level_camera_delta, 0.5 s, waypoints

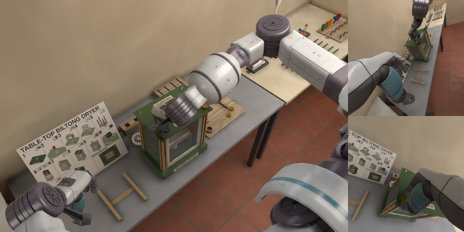R -49 936 743, 1 100 0, -43 0 90, 9, tips 22 36 153, 23 77 155, 9 55 79. L -253 802 372, 0 100 0, -8 0 -100, 77, tips 21 -9 154, 30 -106 155, 6 -107 154. Base. Camera 1241, 0 75 66, 100 0 0

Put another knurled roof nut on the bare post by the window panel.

R500504500500500500491t500509498i501491498m500500500 L500500500t500500500i500500500m500500500 B500500500
